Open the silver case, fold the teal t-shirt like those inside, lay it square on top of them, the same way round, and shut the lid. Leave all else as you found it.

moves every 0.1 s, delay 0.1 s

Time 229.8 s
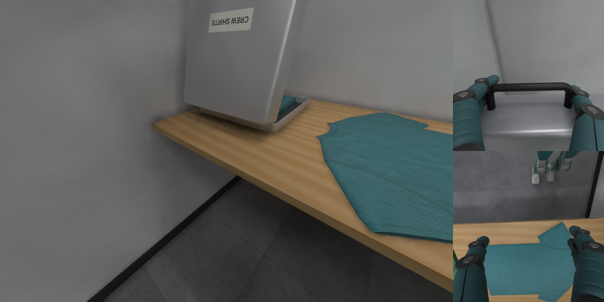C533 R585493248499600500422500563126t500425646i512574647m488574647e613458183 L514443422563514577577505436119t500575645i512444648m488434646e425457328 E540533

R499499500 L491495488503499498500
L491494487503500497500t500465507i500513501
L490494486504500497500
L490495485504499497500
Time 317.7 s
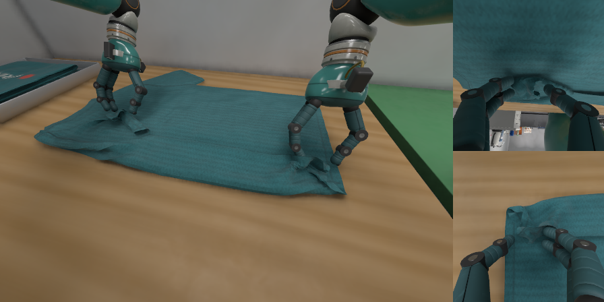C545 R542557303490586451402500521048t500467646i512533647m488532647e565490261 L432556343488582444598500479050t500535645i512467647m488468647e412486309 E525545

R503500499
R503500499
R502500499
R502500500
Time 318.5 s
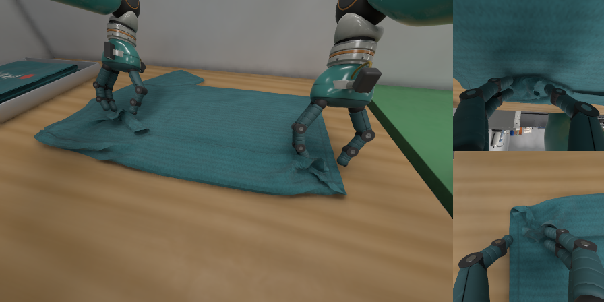C545 R544557303490586451402500521050t500466646i512533647m488533647e567490261 L432556343488582444598500479050t500535645i512467647m488467647e412486309 E525545

R501500500
hold
hold
R500497503502500500500t500496500i500504500m500504500 L500494502502500499500t500504500i500495500m500495500
R501493505503500499500t500490500i500510500m500510500 L500488503505500498500t500510500i500490500m500490500
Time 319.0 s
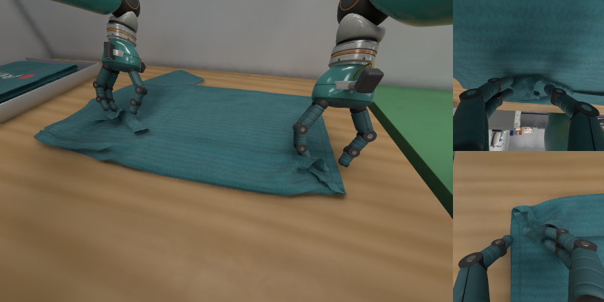C545 R544556303490587452402500521051t500465646i512533647m488534647e568489261 L432555343488583445598500479052t500535645i512466647m488466647e411485309 E525545

R501490506504500499500 L501484504507500498500t500509500
R501490506504499499500 L501484503508500498500
R501490505505499499500 L501485502508500498500
R501490504505500499500e512491497 L501487502509500498500
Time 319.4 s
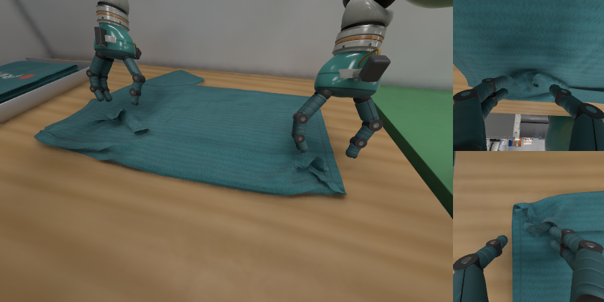C545 R545552306492590458402500520069t500456646i512542647m488543647e571487260 L433548344491589456598500479069t500544645i512457647m488458647e403479307 E525545

R500491502505500499500e514491496 L501489502510500498500
R500491500506500499500e516493495 L501488501511500497500
R500492499506500499500 L501489501511500497500
R500490499506500499500 L502488501511500497500
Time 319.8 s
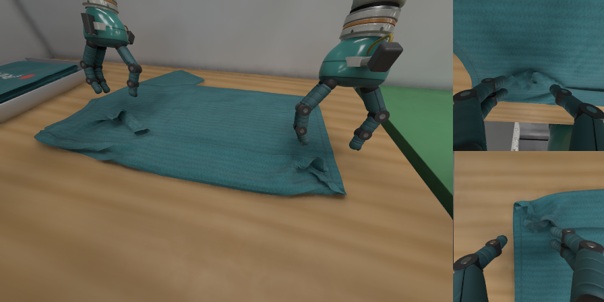C545 R545548306493594466402500520069t500456646i512542647m488543647e578484259 L433543345494596471598500479069t500544645i512457647m488458647e394474303 E525545

R499491500506500499500 L502490501511500497500
R499492500507500498500 L501490501511500497500
R499492500507500498500 L501491501511500498500
R499492499506500499500 L502491500511500498500
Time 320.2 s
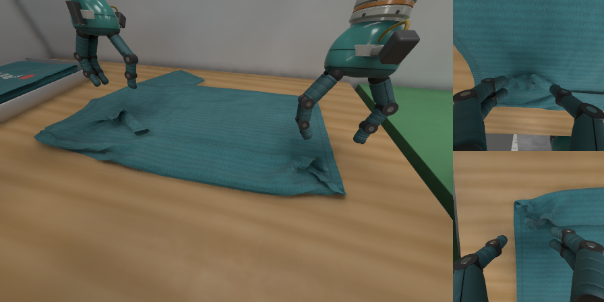C545 R545545306495597475402501520069t500456646i512542647m488543647e584482256 L434540346497599486598500479069t500544645i512457647m488458647e387469298 E525545

R499493499506500499500 L502493500511500497500
R498494499506500499500 L502494500511500497500
R499495499506500499500 L501496500510500498500
R498496499505500499500 L501496500509500498500
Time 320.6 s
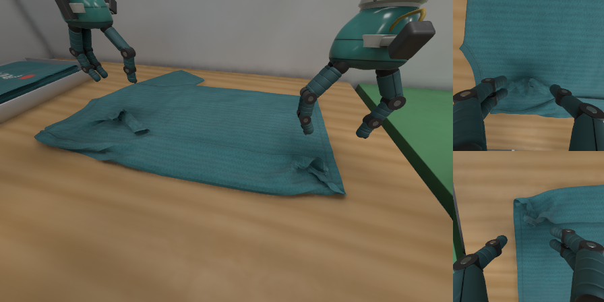C545 R544542306497599484402500520069t500456646i512542647m488543647e588480254 L435537346500600503598500479069t500544645i512457647m488458647e382465294 E525545

R499498500505500499500 L501497500509500498500
R498498500504500499500 L501498500508500498500
R498499499504500499500 L501499499507500498500
R499499500503500499500 L501500499506500499500
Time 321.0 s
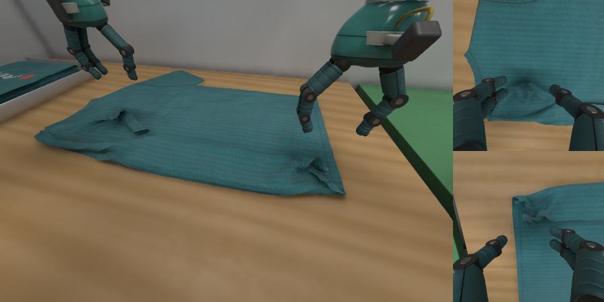C545 R543541306498600491402500520069t500456646i512542647m488543647e590480253 L435536346503599515598500479069t500544645i512457647m488458647e378462290 E525545

R500500500502500500500
L501500500501500499500
R500500500
hold
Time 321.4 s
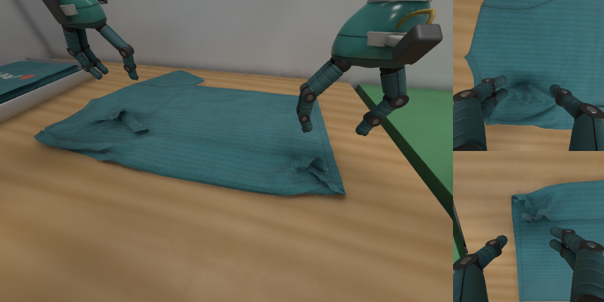C545 R543541306498600492402500520069t500456646i512542647m488543647e591480252 L436536346504598517598500479069t500544645i512457647m488458647e378462289 E525545

Rt500504500i500496500m500496500 L499501499t500495500i500504500m500504500
R497500498t500512500i500488500m500488500 L499501495498500501500t500488500i500512500m500512500
R494501496501500500500m500488500 L498502491497500501500t500488500i500512500m500512500
R491503494t500512500i500488500m500488500 L498503488495500501500t500488500i500512500m500512500
R491504494501500499500t500512500i500488500m500488500 L498504486494500501500t500488500i500512500m500512500
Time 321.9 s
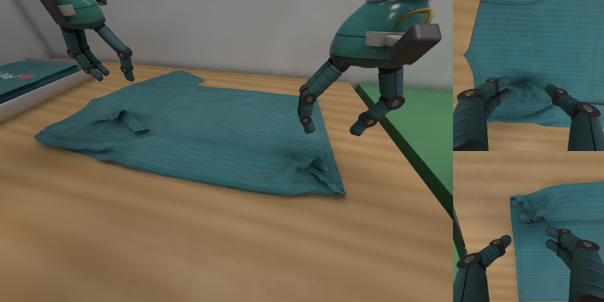C545 R542542305498600493402500520049t500466646i512533647m488533647e591480252 L435537344503599514598500479049t500533645i512467647m488468647e377462289 E525545

R489504494502500499500t500512500i500487500m500488500 L499505485494500501500t500488500i500512500m500512500
R489504494t500513500i500487500m500488500 L498506484494500502500t500488500i500512500m500512500
R489505494502500500500t500506500i500495500m500495500 L497507484493500502500t500496499i500504499m500503499
R489506494502500500500t500509497i500493498m500493498 L498509485493500502500t500486495i500511496m500511496
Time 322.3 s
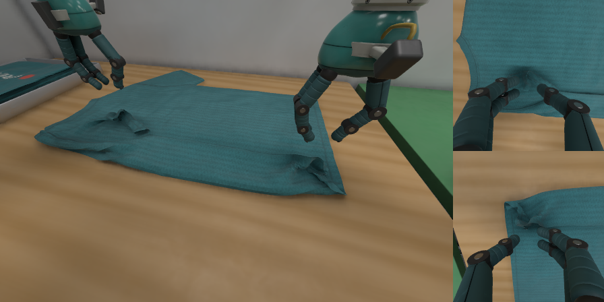C545 R537544302499600495402500520019t500482646i512518647m488519647e590482252 L434540336501600503598500479020t500519645i512481647m488481647e377462289 E525545

R489507494502500500500t500504500i500496500m500497500 L498510485492500502500t500498499i500502499m500502499
R489508495502500500500t500507497i500494498m500495498 L498510486492500501500t500488496i500509497m500510497
R490509496502500499500t500516493i500487495m500488495 L498511487492500501500t500503503i500499502m500498502
R490509497502500499500t500501500i500499500m500499500 L498512488493500502500t500496499i500503500m500503500
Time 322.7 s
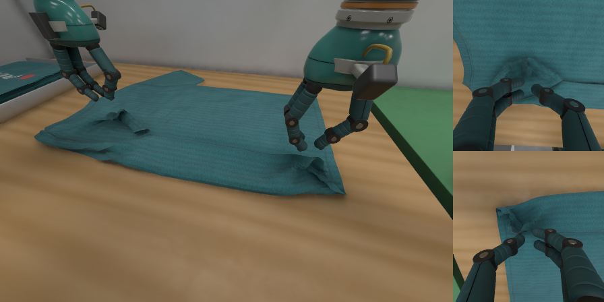C545 R533547300499600498402500520008t500488644i512513646m488514645e589484252 L433543330499600493598500479006t500510642i512487644m488488644e378464290 E525545

R491509498t500506498i500494498m500495499e496502502 L498513488494500502500t500488495i500510497m500510497
R492509498501500500500t500491504i500506503m500504503 L497513490t500504501i500498501m500498501
R493510499t500493503i500504502 L498514491499500500500t500508503
R493511499t500493503 L499514492
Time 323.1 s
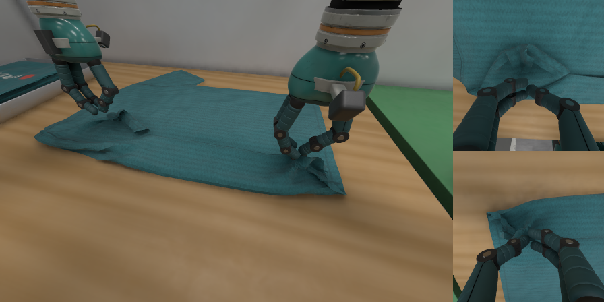C545 R529551299500600500402500520002t500491643i512510645m488511645e587486253 L432549325497599487598500479001t500508642i512490645m488490644e378467290 E525545

R494510499 L499514493t500505502
R495510500 L498514495
R496509500 L499513496
R497507500 L499511497
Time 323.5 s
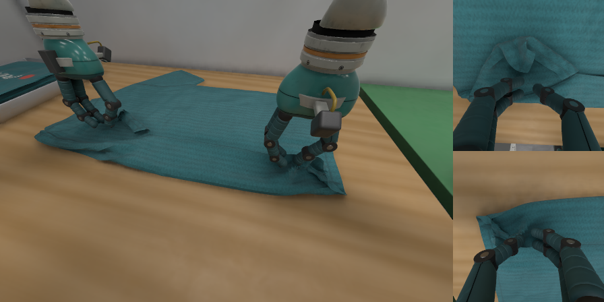C545 R526555298500600500402500520009t500486645i512512646m488513646e585488254 L432555323497599486598500479014t500516645i512485646m488485646e378469289 E525545

R498504500 L499506498
hold
hold
hold
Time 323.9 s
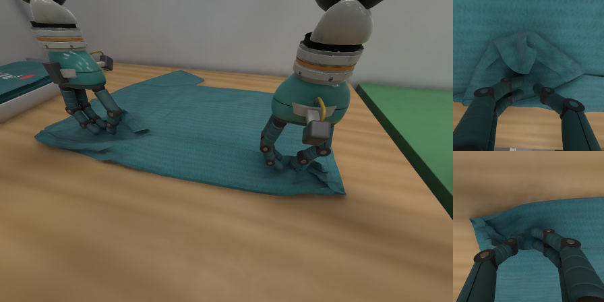C545 R526557298500600500402500520009t500486645i512512646m488513646e584489254 L432557322497599486598500479014t500516645i512485646m488485646e377470289 E525545

hold
hold
L500499500
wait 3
R503500500 L501500504
R506500500 L502500507
